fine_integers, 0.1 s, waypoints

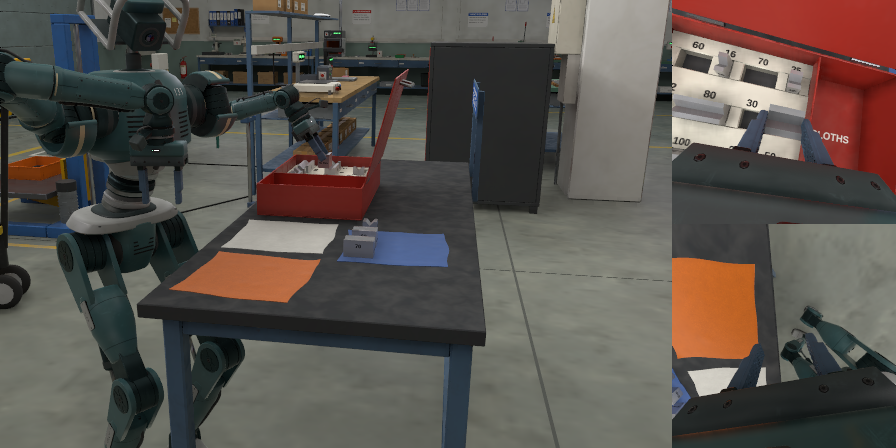R 344 -162 161, 0 0 -100, -76 -65 0, 59. L 197 534 141, 48 27 -83, 50 -87 0, 45. Base. Camera 1499 -964 503, -62 74 -28, 77 64 1
34404,-16192,16118,28483,-13205,-50,5895,19735,53417,14141,-27780,-7433,-8341,4486,0,0,0

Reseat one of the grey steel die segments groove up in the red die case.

34399,-16133,16146,28346,-13370,-20,5797,19597,53362,13436,-27821,-7327,-8381,3486,11,5,-1
